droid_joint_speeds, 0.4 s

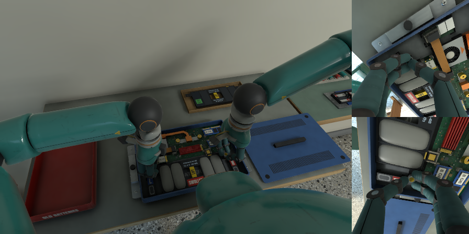R joints 101 54 -101 127 -93 64 -104, 327 -117 43, 0 1 -100, 96 27 0, 5, tips 0 -12 145, 12 11 147, -12 9 146. L joints 75 52 -69 126 -101 89 56, 331 115 48, 0 0 -100, 84 -54 0, 0, tips 0 5 144, 12 -8 147, -12 -7 146. Torso joints 484. Base. Camera 49 127 592, 63 -17 -76, -24 -97 2

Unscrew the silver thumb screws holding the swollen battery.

[0.07, 0.00, -0.07, 0.01, 0.01, -0.06, -2.03, 1.00, 0.000, 0.000, 0.000, 0.000, 0.000, 0.000, 0.000, 0.000, 0.000, -0.08, -0.02, 0.10, 0.00, -0.03, 0.10, 2.04, 1.00, 0.000, 0.000, 0.000, 0.000, 0.000, 0.000, 0.000, 0.000, 0.000, -0.001, 0.000, 0.000, 0.000]
